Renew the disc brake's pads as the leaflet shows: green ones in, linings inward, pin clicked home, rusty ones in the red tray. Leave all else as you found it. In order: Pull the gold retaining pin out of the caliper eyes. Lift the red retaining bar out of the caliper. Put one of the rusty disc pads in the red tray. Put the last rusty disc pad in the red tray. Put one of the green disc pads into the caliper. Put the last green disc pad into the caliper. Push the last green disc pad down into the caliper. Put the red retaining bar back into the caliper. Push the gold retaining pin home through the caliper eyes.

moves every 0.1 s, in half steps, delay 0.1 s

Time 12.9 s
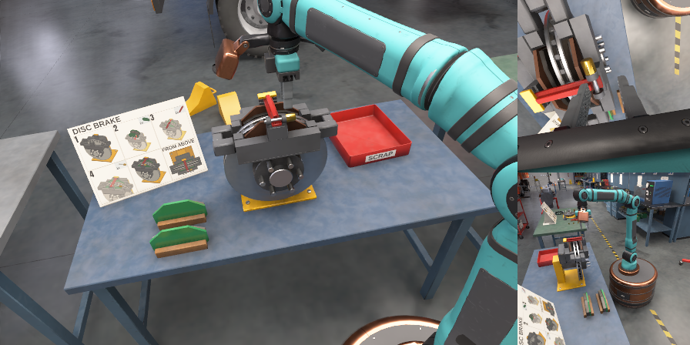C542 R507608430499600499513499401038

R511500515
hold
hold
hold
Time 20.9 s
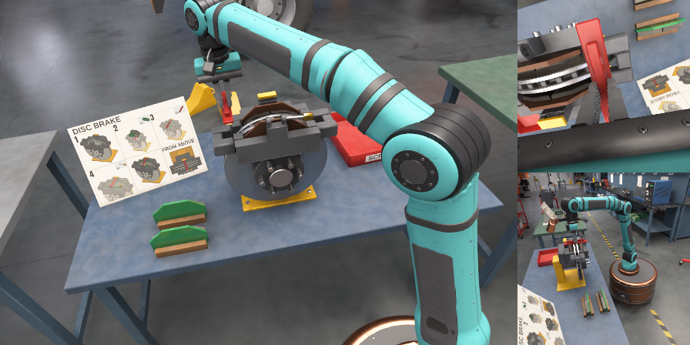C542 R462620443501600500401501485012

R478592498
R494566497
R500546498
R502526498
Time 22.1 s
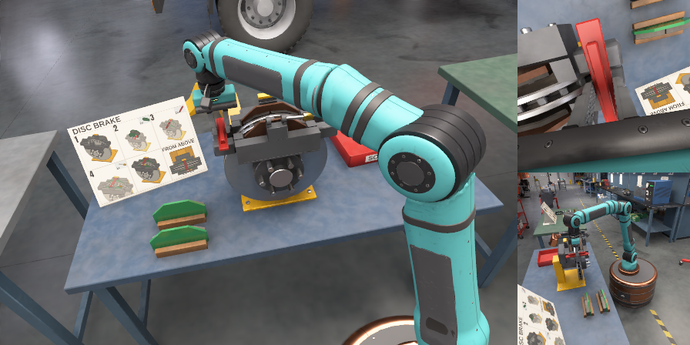C542 R459636443500600501401500485026

R504452498500482500500
R512424497500460500494
R525412494500432500500
R539420490500410500500
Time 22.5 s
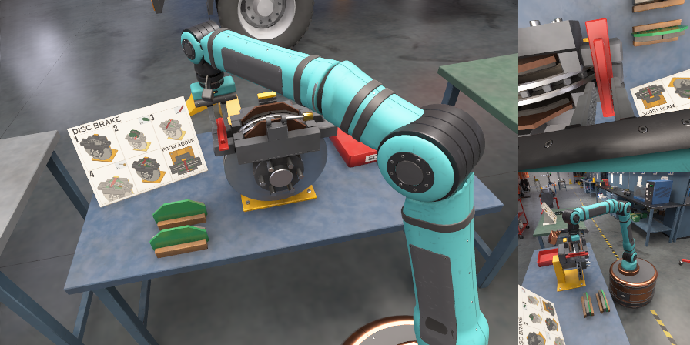C542 R460627443500600500406500466020

R552436487500396500500
R560452484500392500500
R566466482500390500500
R570480483498390500500
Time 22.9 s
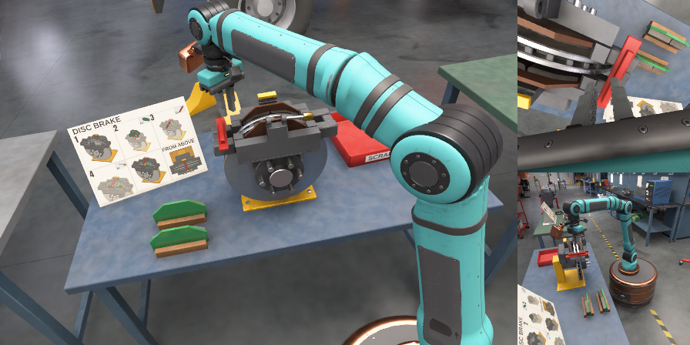C542 R469618441500600501441500419020

R576488481498390500500
R578502482498396500500
R578516480500406500500
R566536482500428500500
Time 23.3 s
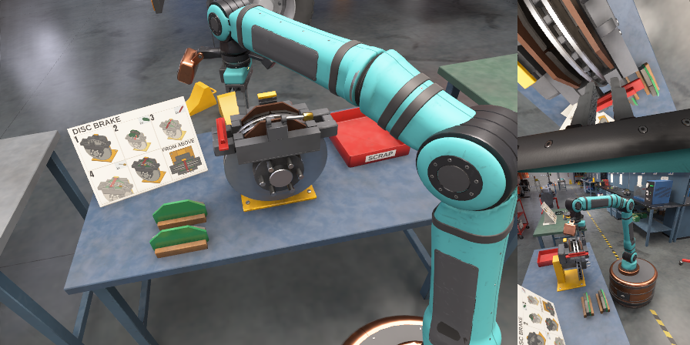C542 R483619438500600500503500400020

R543550488500456500500
R520554498500480500494
R507546511
R504532517
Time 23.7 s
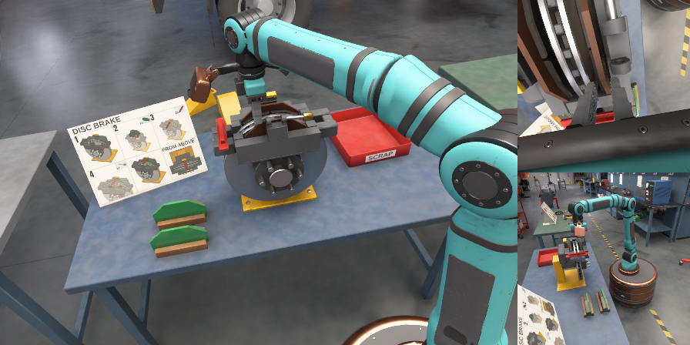C542 R486626437500600500516500401014

R506520517
R517510514
R533502509
R552498507
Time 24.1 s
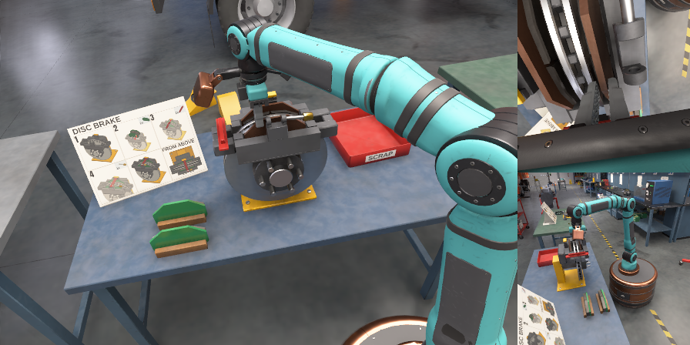C542 R488629440500600500516500401014

R564498504
R556498504
R536498500
hold
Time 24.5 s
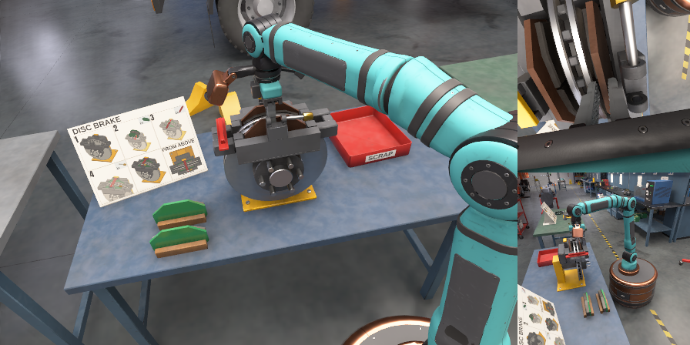C542 R497629441500600500516500401014

hold
hold
hold
R502496500500500500486
hold
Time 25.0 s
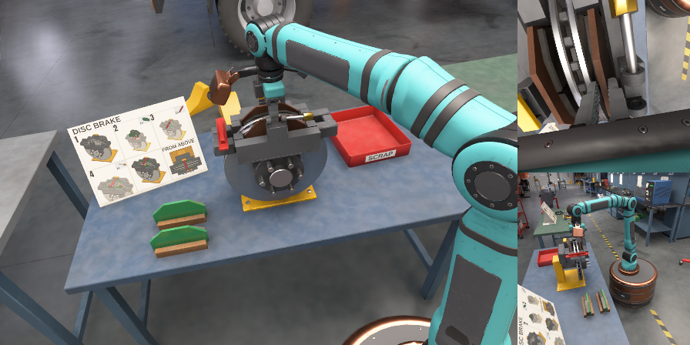C542 R497629441500600500516500401013

hold
hold
R502480498
R502450498
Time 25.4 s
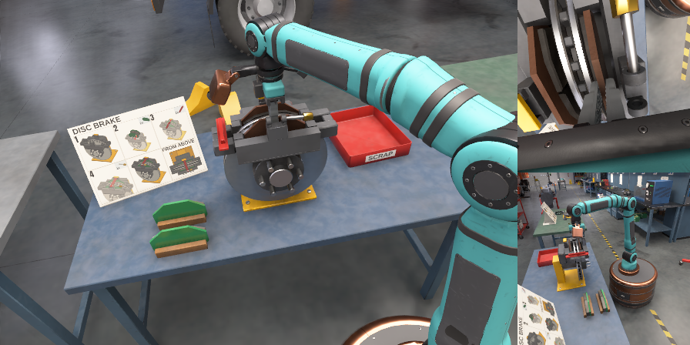C542 R497629441500600499516499401008

R504410498
R504370496
R504342498
R502332498
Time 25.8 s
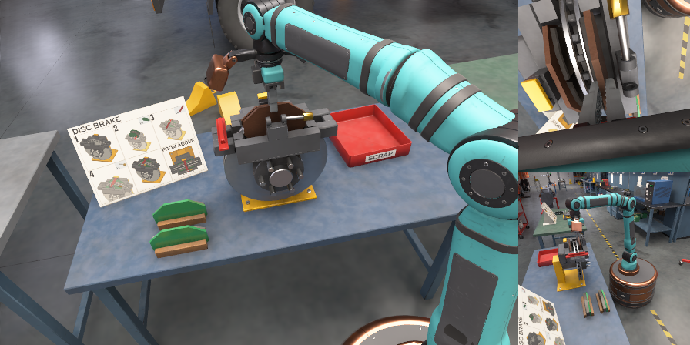C542 R497614441500600499516499401008

R510328503
R521330512
R549344531
R583374553
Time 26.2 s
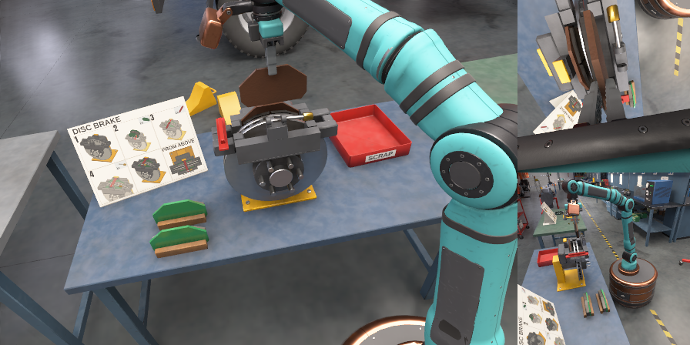C542 R500587443500600499516499401008

R613422574
R632472588
R638512590500498500500
R638542590
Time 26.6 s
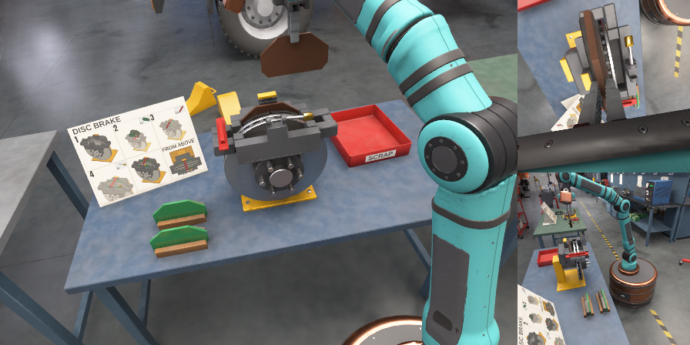C542 R521581458500600500517500401008

R634562588
R630576585500498500500
R627584581
R623592579
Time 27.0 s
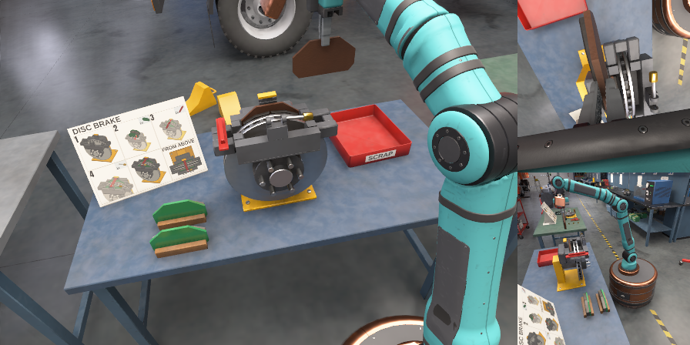C542 R539593471499600500518500402008

R617598576
R613604576500498500500
R609608571
R608612569
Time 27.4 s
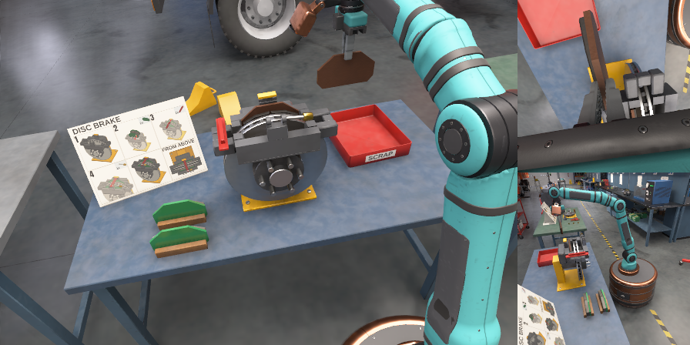C542 R557611484499600500519500402008

R604616567500498498500
R600622564
R594626562
R591630557500498500500
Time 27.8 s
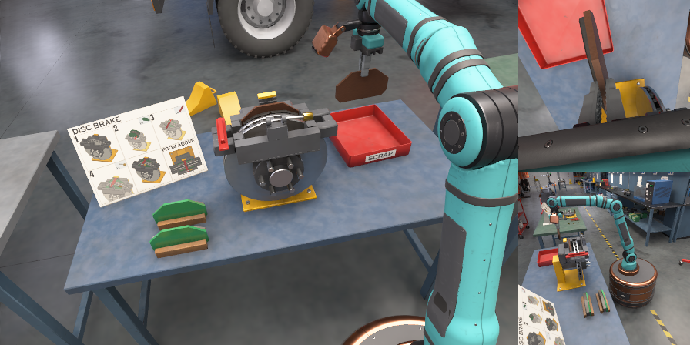C542 R573632495500600500520500402008

R585634555
R577638550
R566640543
R555640534
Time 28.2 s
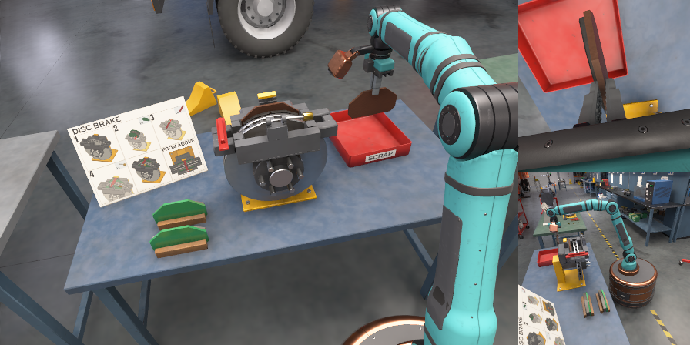C542 R586656504500600500521500402008

R540624524
R525598513500498500500
R512562505
hold
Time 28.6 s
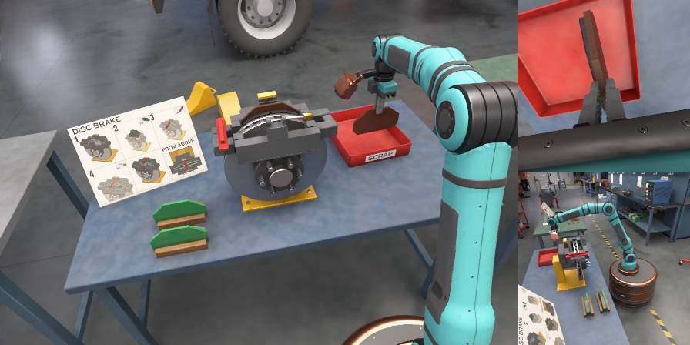C542 R592675508500600500521500402008

R500506498
hold
hold
hold
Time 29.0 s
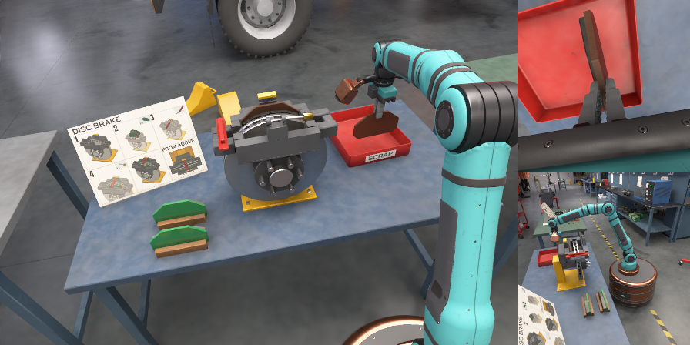C542 R592677508500600500522500402008

hold
hold
R496490498
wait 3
R498488500
hold
hold
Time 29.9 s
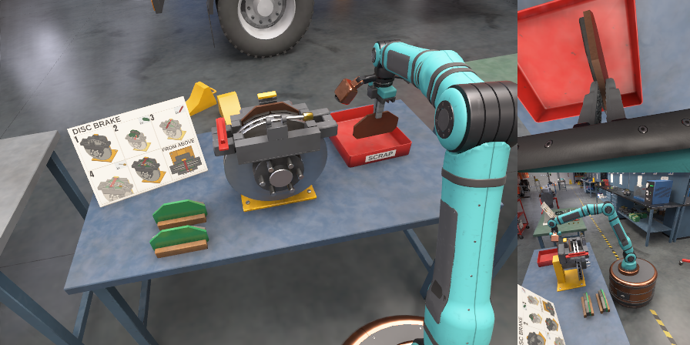C542 R591677508500600500522500402008

R498524498
R498558498
R498582496
R498580498
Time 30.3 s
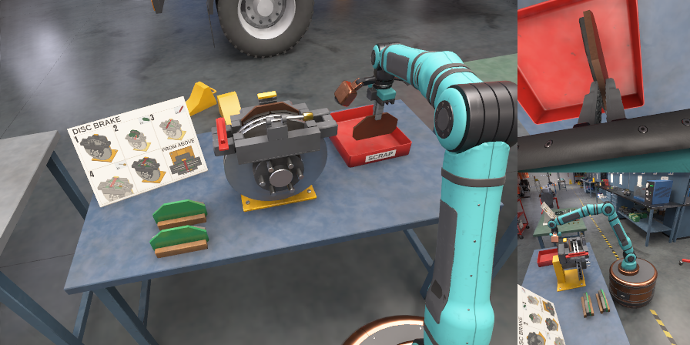C542 R591683508500600500522500402008

R498560496
R498540496
R498518496
hold
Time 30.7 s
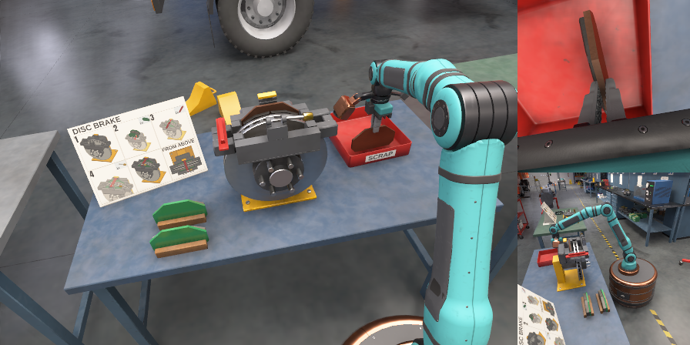C542 R591694508500600500522500402008

hold
hold
R500502500500500500522
hold
